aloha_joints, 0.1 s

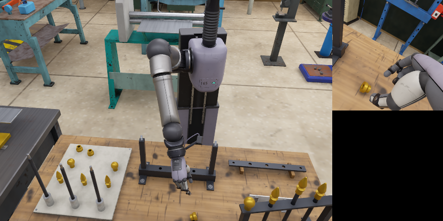R joints 131 17 8 93 -18 2 28, 616 -154 126, 11 38 -92, 96 -27 0, 24, tips 12 14 104, 13 64 105, 5 37 63, -8 34 55. Torso joints 829. Base. Camera 1177 -276 906, -79 6 -61, 7 100 0
[2.294, 0.300, 0.132, 1.626, -0.321, 0.029, 0.488, 0.30, 0.012, 0.014, 0.104, 0.013, 0.064, 0.105, 0.005, 0.037, 0.063, -0.008, 0.034, 0.055, 0.829, 0.000, 0.000, 0.000]

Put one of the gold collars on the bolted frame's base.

[1.933, 0.510, 0.504, 1.259, -0.518, -0.188, 0.208, 0.29, 0.013, 0.015, 0.104, 0.013, 0.064, 0.105, 0.005, 0.037, 0.063, -0.008, 0.034, 0.056, 0.829, 0.000, 0.000, 0.000]
